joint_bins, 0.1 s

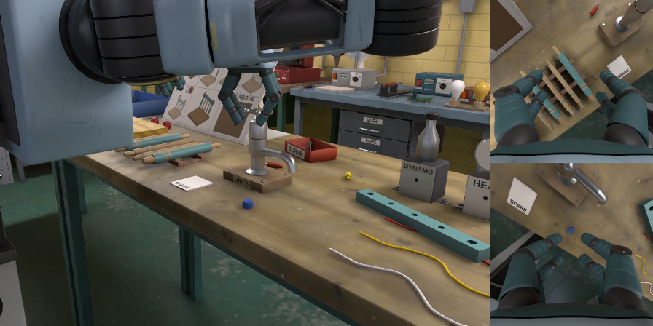R joints 97 45 -81 127 -78 98 -43, 349 -115 1030, 1 1 -100, 58 -81 0, 26, tips 19 -21 131, 19 21 131, -19 21 131, -19 -20 131. L joints 95 79 -77 135 95 -78 109, 403 209 1049, 32 -25 -91, -62 -79 0, 81, tips 18 48 131, 19 -48 131, -19 -48 131, -19 48 131. Torso joints 684. Base. Camera -170 -652 1174, 65 69 -30, 73 -68 1

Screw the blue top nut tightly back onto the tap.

120 133 122 134 117 123 120 58 128 128 128 128 128 128 128 128 128 128 128 128 128 128 128 128 128 128 128 185 128 128 128 128 128 128 128 128 128 128 128 128 128 128 128 128
